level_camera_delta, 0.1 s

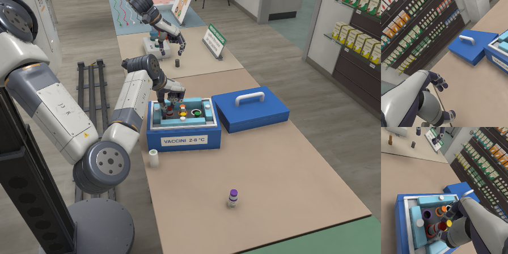R -78 587 820, 0 100 0, 65 1 76, 8, tips 15 30 124, 16 60 125, 6 45 63, -10 43 56, -22 42 50. L -84 535 1141, 0 100 0, -100 0 -8, 52, tips 15 -13 125, 24 -80 125, 6 -80 125, -10 -40 66, -21 -39 59. Base. Camera 728, -1 64 77, 100 1 0

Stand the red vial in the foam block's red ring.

R500515500500500500492t501512497i501489497m500500500r500500500l500500500 L500500500500500500499t500500500i500500500m500499500r500500499l500500500 B500500500
